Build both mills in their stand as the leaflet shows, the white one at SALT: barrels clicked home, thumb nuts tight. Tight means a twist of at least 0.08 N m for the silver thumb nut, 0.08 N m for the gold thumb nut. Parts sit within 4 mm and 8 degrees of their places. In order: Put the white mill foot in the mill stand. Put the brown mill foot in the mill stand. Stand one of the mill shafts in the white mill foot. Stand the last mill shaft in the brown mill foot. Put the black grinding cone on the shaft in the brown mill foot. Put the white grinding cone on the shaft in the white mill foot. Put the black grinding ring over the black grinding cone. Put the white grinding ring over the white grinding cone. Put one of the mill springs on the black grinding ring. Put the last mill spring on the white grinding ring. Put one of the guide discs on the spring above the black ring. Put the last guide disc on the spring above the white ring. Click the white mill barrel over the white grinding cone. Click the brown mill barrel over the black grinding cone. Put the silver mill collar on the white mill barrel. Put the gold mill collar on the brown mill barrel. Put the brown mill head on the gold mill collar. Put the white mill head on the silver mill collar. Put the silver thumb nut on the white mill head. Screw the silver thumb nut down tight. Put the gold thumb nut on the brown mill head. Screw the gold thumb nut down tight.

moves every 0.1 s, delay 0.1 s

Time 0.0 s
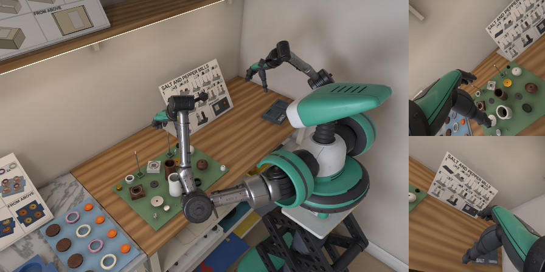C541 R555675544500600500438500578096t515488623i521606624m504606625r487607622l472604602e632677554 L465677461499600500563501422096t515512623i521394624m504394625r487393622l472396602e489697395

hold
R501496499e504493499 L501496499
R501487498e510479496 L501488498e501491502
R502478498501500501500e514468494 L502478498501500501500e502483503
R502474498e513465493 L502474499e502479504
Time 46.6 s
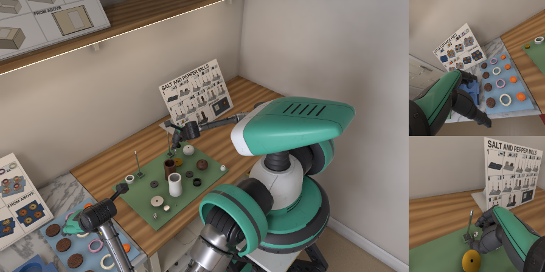C541 R459733509456590499498500600018t515523624i515570626m506543574r490540566l479539559e561693511 L412696368499600500588501453096t515512623i521394624m504394625r487393622l472396602e469713316

Rt500501500i500497500m500500501r500500499l500499500
Rt501504499i501496499m500500501
Rt501512497i502490497m500500498r500500498l500500498
R498504501t500500501i499500500m500501500r500500501l501500500
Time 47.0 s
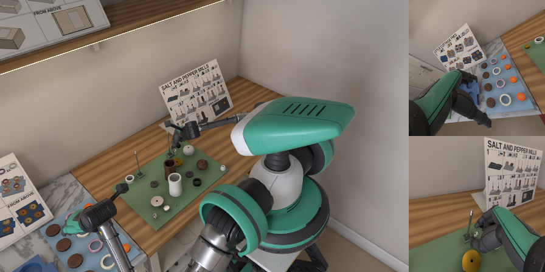C541 R459733509456590499498500600013t515526624i516565625m506543574r490540565l479539559e561693511 L412696368499600500588501453096t515512623i521394624m504394625r487393622l472396602e469713316

R495511502t500505499i500496499m500500499r500500499l501501499
R492516502499499500500t499494502i498509502m500500502r500500502l500500502
R492516502r500500501l500500501
R493514501
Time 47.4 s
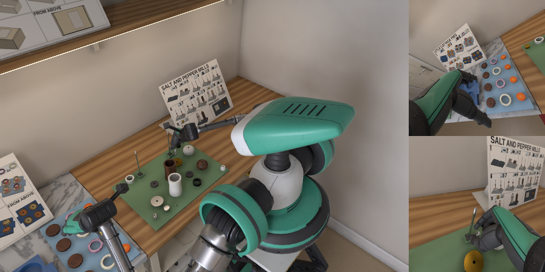C541 R457737509456590499497500600006t515531623i516561624m506543573r490540565l479539558e560694510 L412696368499600500588501453096t515512623i521394624m504394625r487393622l472396602e469713316

R495511500
R497507501
R499503500
hold
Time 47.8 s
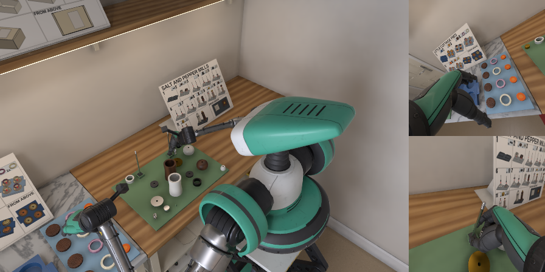C541 R454742510456590498497501600013t515527624i515567625m507543575r490540566l479539559e558696508 L412696368499600500588501453096t515512623i521394624m504394625r487393622l472396602e469713316

hold
hold
hold
hold
R501500500
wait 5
Rt500506500i500496500
hold
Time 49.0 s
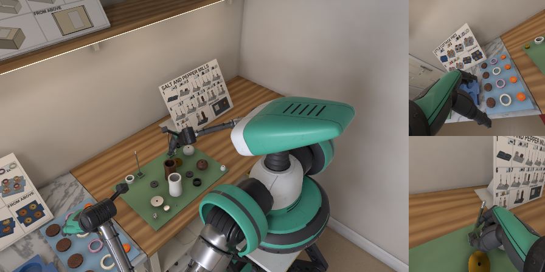C541 R455742510456590498497501600013t515527624i515567625m507543575r490540566l479539559e559697508 L412696368499600500588501453096t515512623i521394624m504394625r487393622l472396602e469713316

Ri500496500
Rt500505500i500496500
Rt500504500i500496500
Rt500504500i500496500
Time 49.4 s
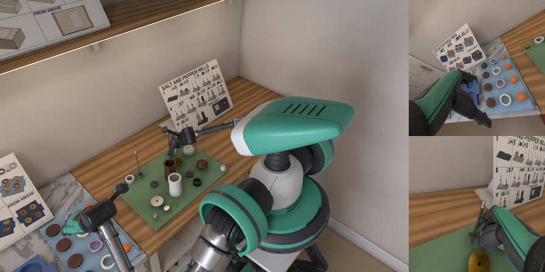C541 R455742510456590498497501600004t515534625i515562625m507543575r490540566l479539559e559697508 L412696368499600500588501453096t515512623i521394624m504394625r487393622l472396602e469713316

Rt500505500i500496500
Rt500505500i500496500
Rt500505500i501495500
Rt500502500i501495500
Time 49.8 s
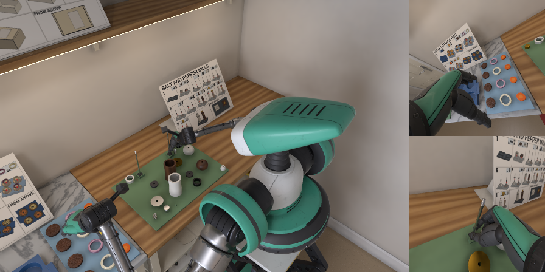C541 R455742509456590498497501600000t515539625i516558626m506543575r490540566l479539559e559697508 L412696368499600500588501453096t515512623i521394624m504394625r487393622l472396602e469713316

Rt500504499i500496499m500500499
Rt501509497i501493497m500500497r500500497l500500498
R500498501l501500497
R500495501t501510497i501492498m500500497r500500497
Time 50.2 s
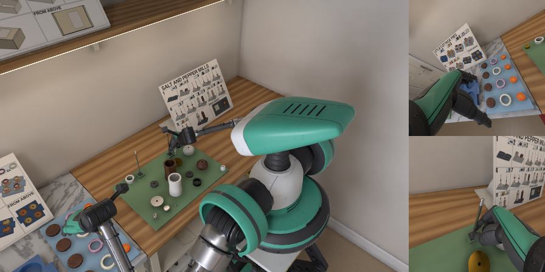C541 R455742510456590498497501600000t515540625i516556626m507543573r490540565l478539558e559697508 L412696368499600500588501453096t515512623i521394624m504394625r487393622l472396602e469713316

R500490500m500500497r500500497l501501497
R500486499i502491497m500500497r500500497e500492502
R500482500t501508498m500500497r500500497l500500498e500490503
R500479500m500500497r500501497l500500498e500490503
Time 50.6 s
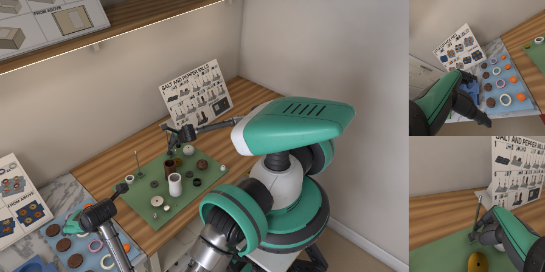C541 R455738510456590498497501600000t515541625i516556626m507544569r490540561l479540555e558695509 L412696368499600500588501453096t515512623i521394624m504394625r487393622l472396602e469713316

R501482500
Rt501509497m500500497l500501499
hold
R500500500m500501498r500501499l500501499
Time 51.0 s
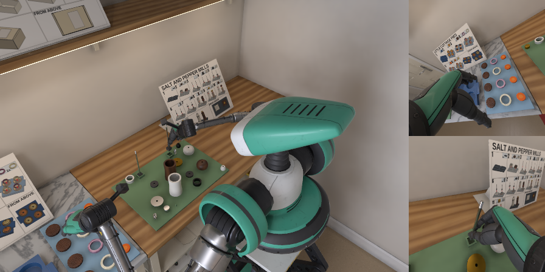C541 R455732510456590498497500600000t515540625i517556626m507544566r490541559l479540553e558692510 L412696368499600500588501453096t515512623i521394624m504394625r487393622l472396602e469713316

hold
R505499504500502500500
R514498511500505500500
R525497521500508500500t501506498i500494498
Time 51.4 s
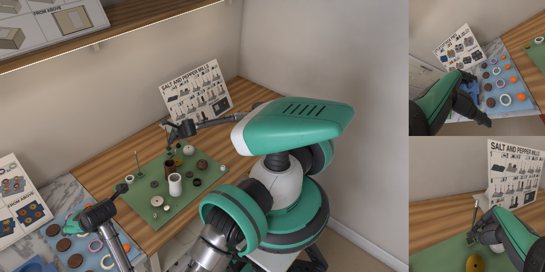C541 R456732511456590499499500600000t515543624i517553625m507545564r490542558l478541552e559692510 L412696368499600500588501453096t515512623i521394624m504394625r487393622l472396602e469713316

R535496530500512501500t501506498e527497510
R541496535500514500500i500494498e531495510
R543495536500515500500i501494498e532495509
R543496535499515500500e532496507
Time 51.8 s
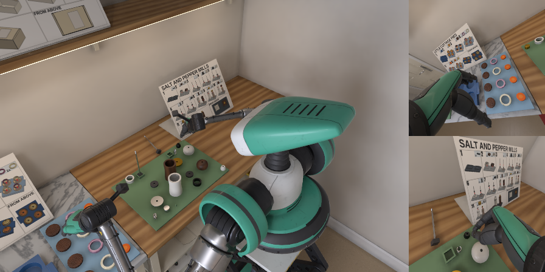C541 R471731524456590507516501599000t514543624i516554625m507545564r490542558l478541552e569691514 L412696368499600500588501453096t515512623i521394624m504394625r487393622l472396602e469713316

R543496536499515500500e532495506
R542495536500515500500
R543495535500515499500
R544495534500515499500
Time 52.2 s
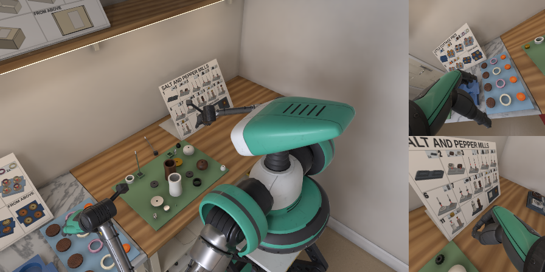C541 R489729539458589516537501593000t514543624i516554625m507545564r490542558l478541552e583689516 L412696368499600500588501453096t515512623i521394624m504394625r487393622l472396602e469713316

R545495534500515500500
R546496532500515500500e529493499
R547497530500515500500e528492498
R547497529500515500500e526492497
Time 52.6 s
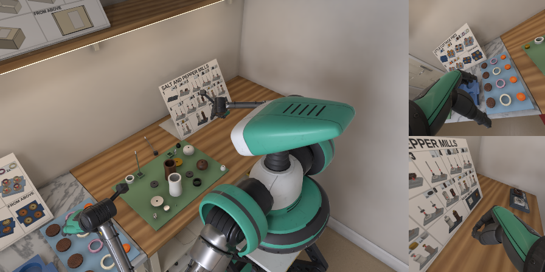C541 R508727554462589524557502582000t514543624i516554625m507545564r490542558l478541552e595687516 L412696368499600500588501453096t515512623i521394624m504394625r487393622l472396602e469713316

R548497528500515500500
R549497527500515500500
R550497525500515500500
R551497524500515500500
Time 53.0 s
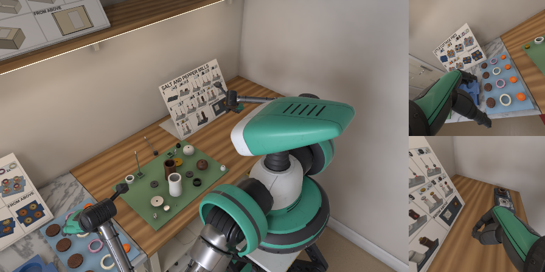C541 R529726566468589531573502568000t514543624i516554625m507545564r490542558l478541552e607685514 L412696368499600500588501453096t515512623i521394624m504394625r487393622l472396602e469713316

R551498523500515500500
R552499521500515500500
R552498520500515500500
R552498519500515500500
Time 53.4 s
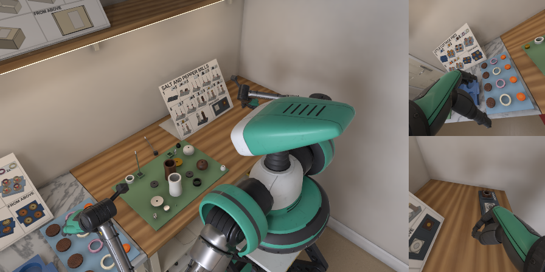C541 R551725575475589537586503551000t514543624i516554625m507545564r490542558l478541552e617682511 L412696368499600500588501453096t515512623i521394624m504394625r487393622l472396602e469713316

R552499518500515500500
R552498518500515500500
R553498519500515500500
R552501518500515500500
